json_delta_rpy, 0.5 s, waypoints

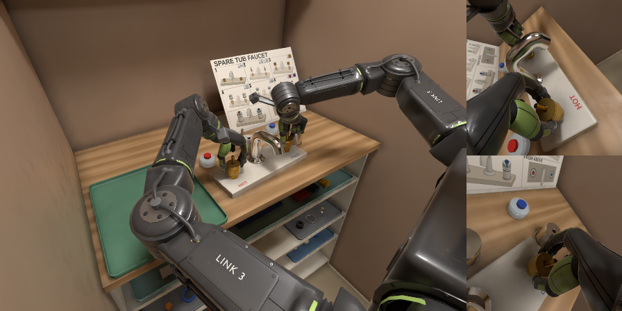R 514 -270 61, 0 0 -100, 28 -96 0, 35, tips 15 21 124, 24 71 125, 6 71 125, -10 43 56, -22 42 51. L 538 -42 66, -1 1 -100, 13 99 1, 35, tips 14 -21 124, 24 -71 126, 6 -70 125, -10 -42 56, -22 -42 51. Base. Camera 111 354 505, 60 -56 -57, -69 -73 -1

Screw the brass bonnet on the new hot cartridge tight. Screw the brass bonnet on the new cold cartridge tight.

{"right": {"position": {"x": -0.7, "y": 0.4, "z": 2.1}, "rotation": {"roll": -0.2, "pitch": 0.1, "yaw": -12.5}, "grip": 0.22, "thumb": {"thumb_x": 1.8, "thumb_y": 22.7, "thumb_z": -5.5}, "index": {"index_x": -1.1, "index_y": -10.9, "index_z": -2.6}, "middle": {"middle_x": 0.7, "middle_y": -10.5, "middle_z": -3.4}, "ring": {"ring_x": -0.4, "ring_y": 0.6, "ring_z": -0.3}, "little": {"little_x": 0.3, "little_y": 0.0, "little_z": -0.1}}, "left": {"position": {"x": 0.0, "y": 1.3, "z": 2.1}, "rotation": {"roll": -0.3, "pitch": 0.3, "yaw": -12.3}, "grip": 0.21, "thumb": {"thumb_x": 1.6, "thumb_y": -24.0, "thumb_z": -5.9}, "index": {"index_x": -1.6, "index_y": 14.2, "index_z": -3.3}, "middle": {"middle_x": -0.4, "middle_y": 10.5, "middle_z": -3.2}, "ring": {"ring_x": -0.4, "ring_y": -0.3, "ring_z": -0.3}, "little": {"little_x": 0.3, "little_y": -0.2, "little_z": -0.3}}, "base": {"forward": 0.1, "left": -0.2, "turn_left": 0.0}}
